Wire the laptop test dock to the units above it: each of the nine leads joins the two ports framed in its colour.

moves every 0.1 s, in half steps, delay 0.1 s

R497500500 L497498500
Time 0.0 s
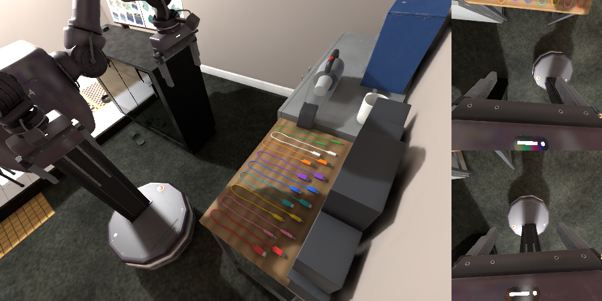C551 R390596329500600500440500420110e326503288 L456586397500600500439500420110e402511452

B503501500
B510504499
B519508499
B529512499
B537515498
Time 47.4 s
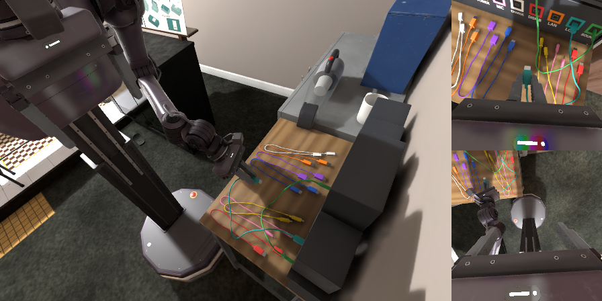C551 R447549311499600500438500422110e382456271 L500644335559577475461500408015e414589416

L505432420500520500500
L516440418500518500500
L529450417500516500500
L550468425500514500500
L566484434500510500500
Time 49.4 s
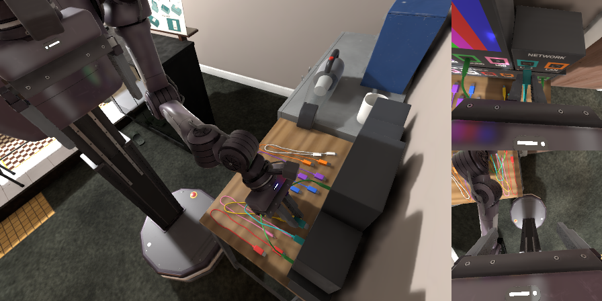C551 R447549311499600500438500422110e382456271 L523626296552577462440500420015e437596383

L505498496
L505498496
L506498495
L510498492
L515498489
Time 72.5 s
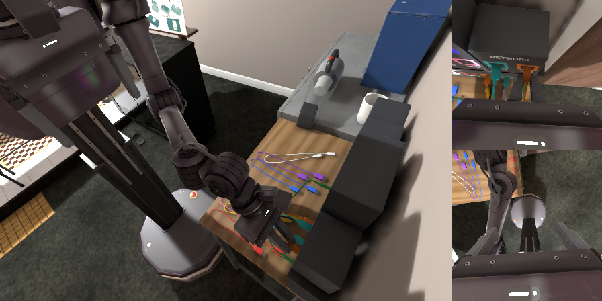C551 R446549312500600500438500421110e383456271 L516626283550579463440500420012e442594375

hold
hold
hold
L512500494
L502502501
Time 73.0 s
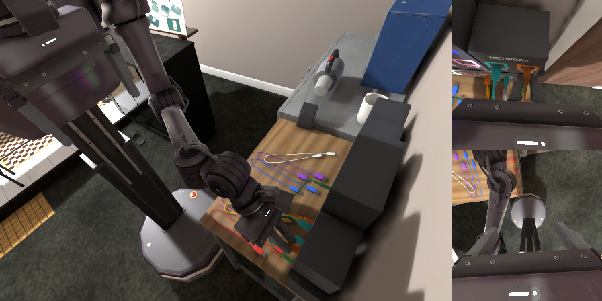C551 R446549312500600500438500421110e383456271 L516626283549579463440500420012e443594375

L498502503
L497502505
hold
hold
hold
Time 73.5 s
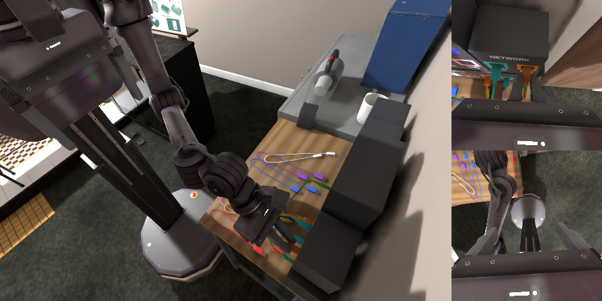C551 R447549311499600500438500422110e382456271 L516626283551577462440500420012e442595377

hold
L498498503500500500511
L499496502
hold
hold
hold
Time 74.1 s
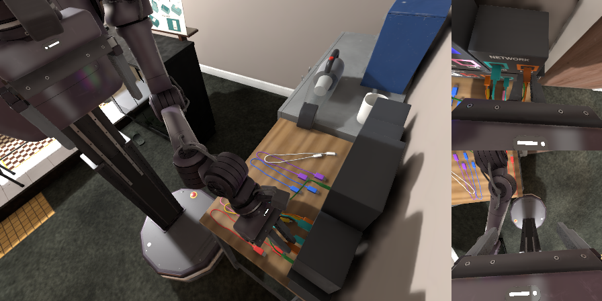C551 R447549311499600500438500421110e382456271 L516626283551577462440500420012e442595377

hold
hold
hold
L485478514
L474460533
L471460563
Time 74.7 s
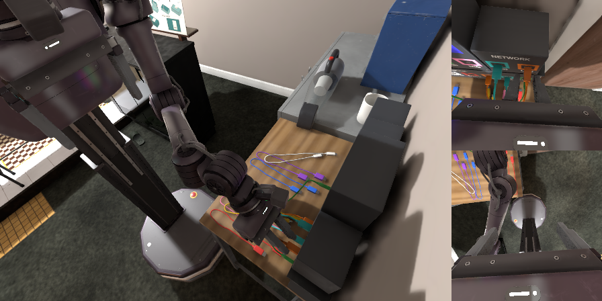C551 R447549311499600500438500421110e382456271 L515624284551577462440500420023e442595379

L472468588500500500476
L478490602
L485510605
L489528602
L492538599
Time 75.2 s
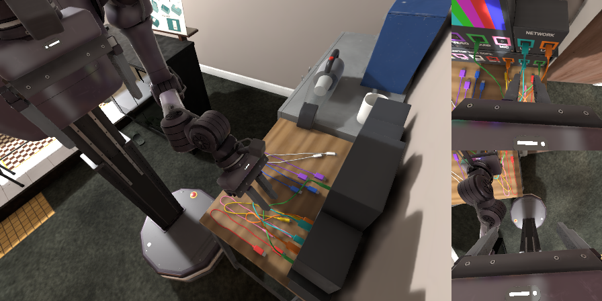C551 R447549311499600500438500421110e382456271 L509619307551577461440500420023e435596399

L492546595
L493552593
L496560590
L499566585
L503568583
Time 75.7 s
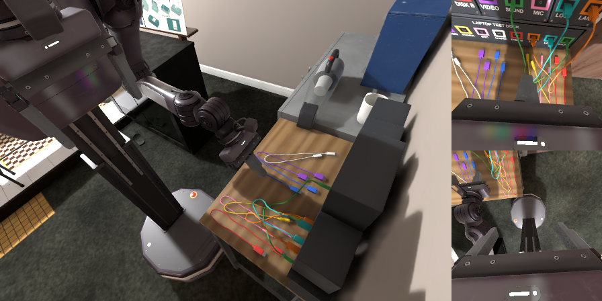C551 R447549311499600500438500422110e382456271 L507633334551577462440500420000e408589410

L505570579498500499500
L519572564
L538572546
L563566518
L579560495
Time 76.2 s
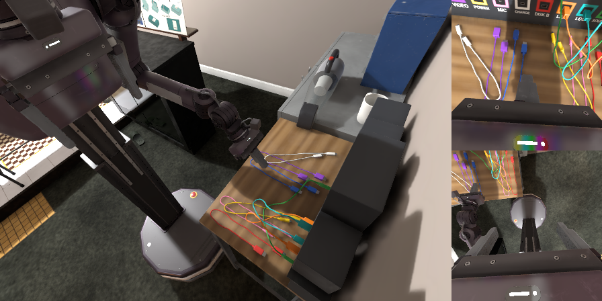C551 R447549311500600500438500421110e382456271 L512653353552576461440500420000e407587414

L588548476
L587532463500500500527
L580514451
L570502449
L554496457
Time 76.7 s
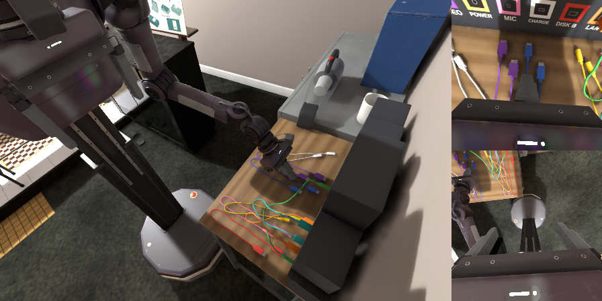C551 R447549311499600500438500421110e382456271 L536665345551576461440499420000e431595405

L538496470
L518496485
hold
hold
hold
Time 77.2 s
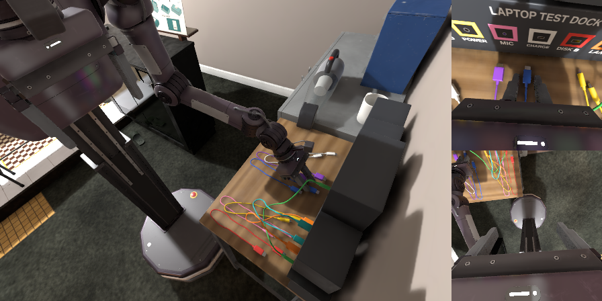C551 R447549311499600500438500421110e382456271 L546665339551576461440499420027e440596399

hold
hold
L498498496
hold
hold
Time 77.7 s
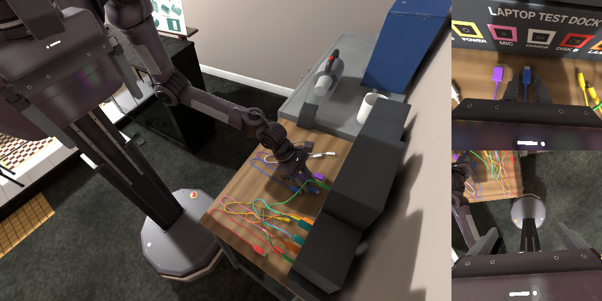C551 R447549311499600500438500422110e382456271 L545665338552576461440499420027e440596399

hold
L501506498500504500500
L506512495502506501500
L506514495
L500512497501502498500
L497506500
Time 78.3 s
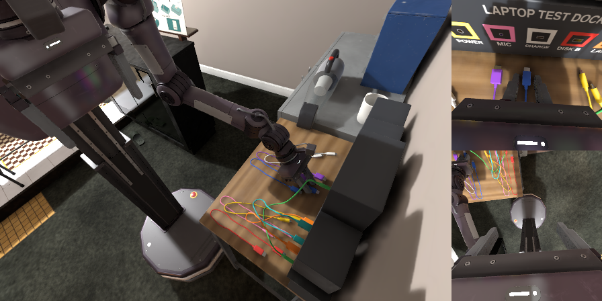C551 R447549311499600500438500421110e382456271 L547667337550577460438500421027e443596398

hold
hold
L498498499500500500480
hold
hold
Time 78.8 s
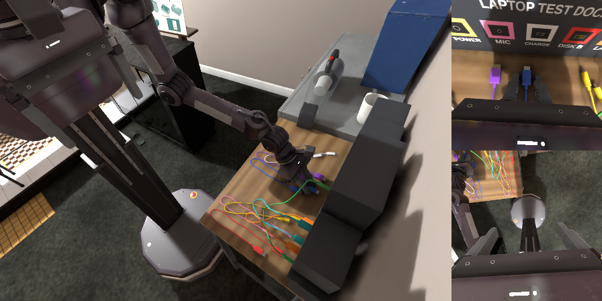C551 R447549311499600500438500421110e382456271 L547668337550577460438500422027e443596399

hold
L499498502
hold
hold
hold
L494472505
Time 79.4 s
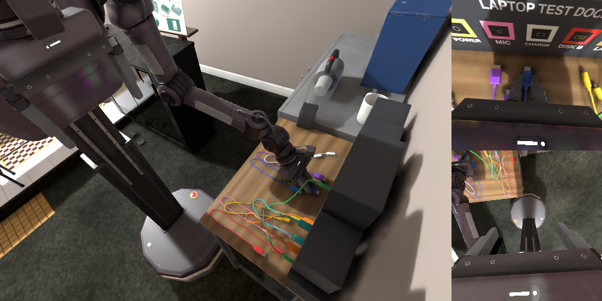C551 R447549311499600500438500421110e382456271 L547668337550577460438500422015e444596398

L489444509
L486420517
L486406527
L491404540499498502500
L495410553
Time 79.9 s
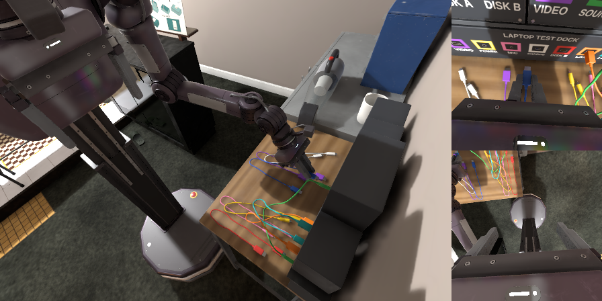C551 R447549311499600500438500421110e382456271 L544649342550577460438500422015e437596403

L505420567
L515436579500498500500
L529464588
L541490595
L551512592
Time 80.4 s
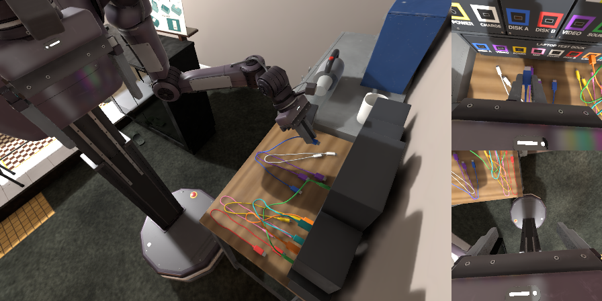C551 R447549311499600500438500421110e382456271 L549633364551577461439500421015e437596405

L554528584500498500500
L556544573
L560556557501498498500
L565564536
L569560517
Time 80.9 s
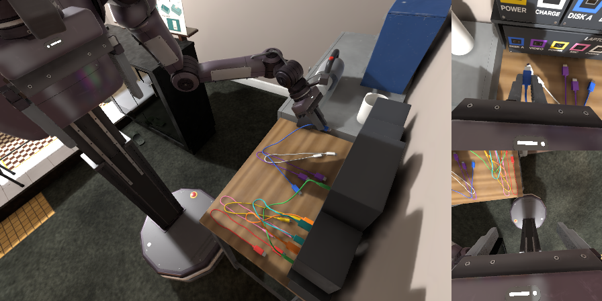C551 R447549311499600500438500421110e382456271 L566645384551577461440499420015e451593412

L567540488
L560520466
L545508463
L530502475
L512498486
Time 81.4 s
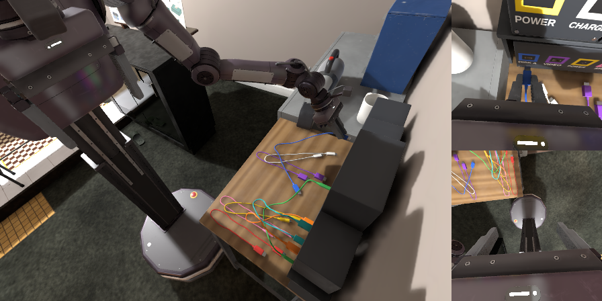C551 R447549311499600500438500422110e382456271 L582654379551577462440500420015e469587408

L501496496
hold
hold
L501496496
L503494495
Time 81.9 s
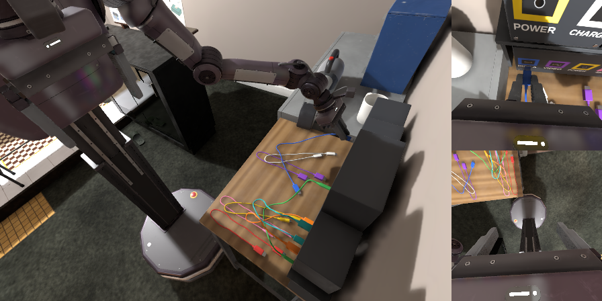C551 R447549311499600500438500421110e382456271 L583654378551577462440500420015e472586407

L503496495
L505496493
L505496493
L505496493
L509496491
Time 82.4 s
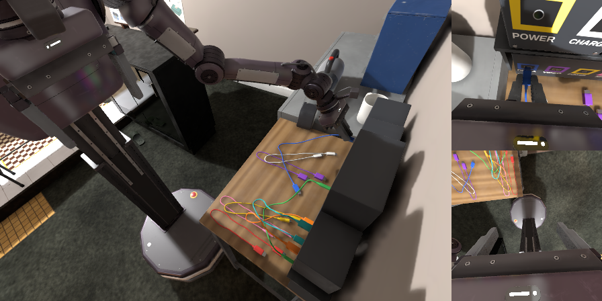C551 R447549311499600500438500421110e382456271 L585654376551577462440500420015e474585406

L514496488
L519496484
L521494483
L520494485
L516494487
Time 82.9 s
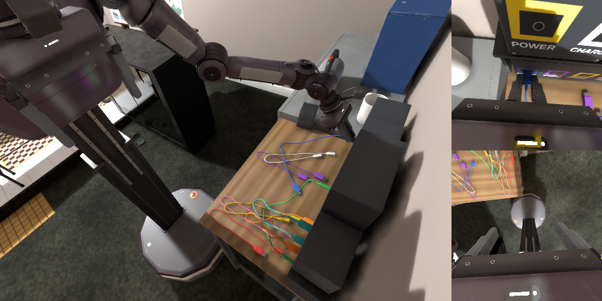C551 R447549312500600500438500421110e382456271 L587654375550578462440500420015e477583404

hold
hold
L506496495
L497496500
L494496501
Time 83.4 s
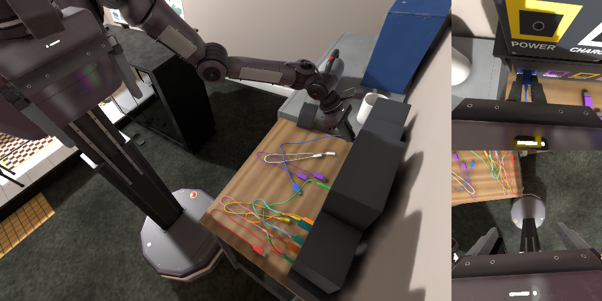C551 R447549311499600500438500422110e383456271 L587654375550578462440500420015e477583404

hold
L496496499
hold
hold
hold
L496496499500500500511
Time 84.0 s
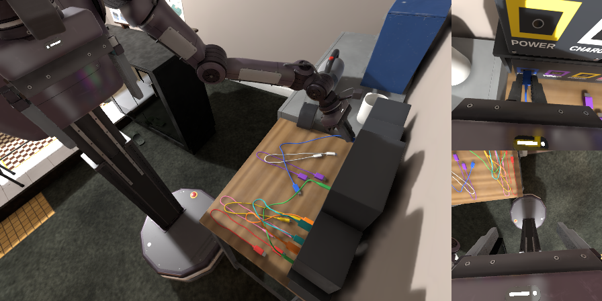C551 R447549311499600500438500422110e382456271 L587654375551577462440500420015e475584405

L498496499
hold
hold
hold
hold
hold
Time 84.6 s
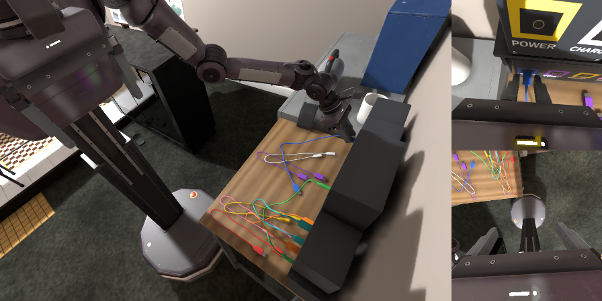C551 R447549311499600500438500421110e382456271 L587654375551577462440500420026e476584405

hold
L479480505500502500500e480512501
L457466509500504500500
L429478497500512500500
L407498479500522500474
L399516463500526500500
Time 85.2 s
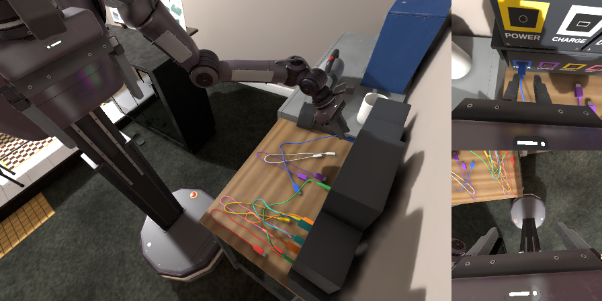C551 R447549311499600500438500421110e382456271 L578649376550577460437500423026e467589407

L401524457498528499500
L402530456498530499500
L402530456500530500500
L402528456500530500500e456508501
L402528456499528502500
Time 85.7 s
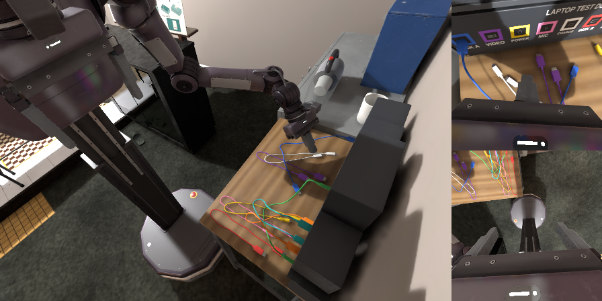C551 R447549311499600500438500422110e382456271 L551656365537577448418501442000e450593411

L402530451499530502500
L415528448498532499527
L463518445498528499500
L510510441500522500500
L525502447500514500500
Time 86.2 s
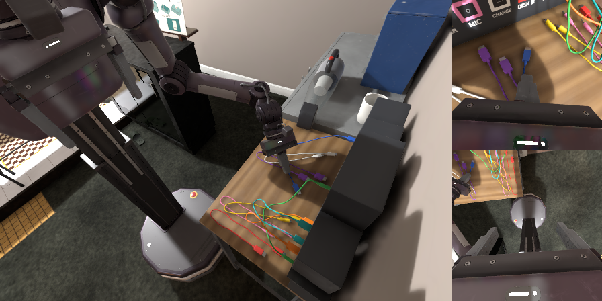C551 R447549311500600500438500421110e382456271 L530664351521576439405500467000e444594410

L517500458
L509496477
hold
hold
hold
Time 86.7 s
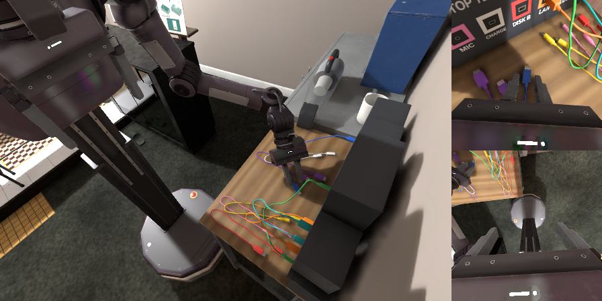C551 R447549311499600500438500421110e382456271 L534665341517576438404500473027e452594406

hold
hold
hold
L498498499
hold
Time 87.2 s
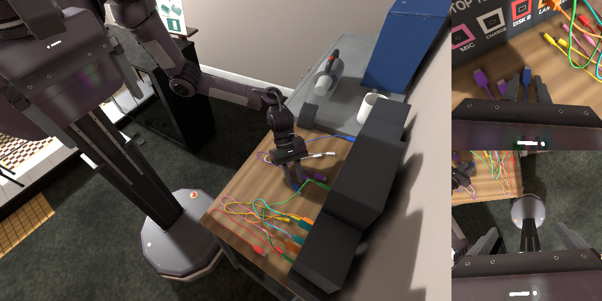C551 R447549311499600500438500421110e382456271 L535665342517576438404500473027e452594406

hold
hold
hold
L500506493
L502512487
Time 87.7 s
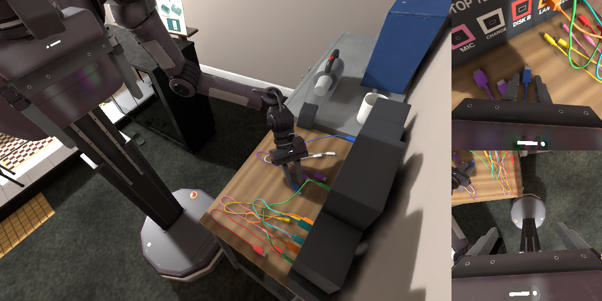C551 R447549311499600500438500421110e382456271 L535665341517576438404500473027e452594406

L500514490
L498512496
L498506499
hold
hold
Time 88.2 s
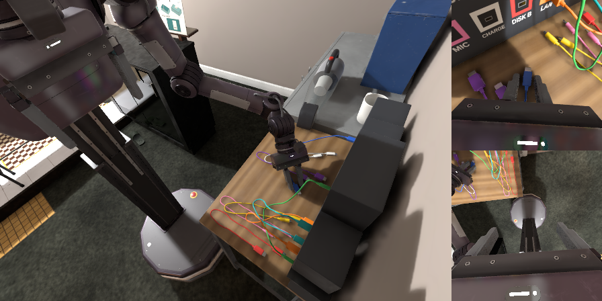C551 R447549311499600500438500421110e382456271 L535668339517576438404500473027e453594404

L497498500502500501480
hold
hold
hold
hold
hold
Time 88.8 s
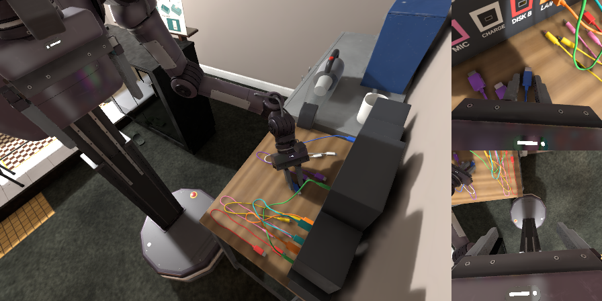C551 R447549311499600500438500421110e382456271 L535668339517577438404500473019e454594404

hold
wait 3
L494498501
hold
hold
hold
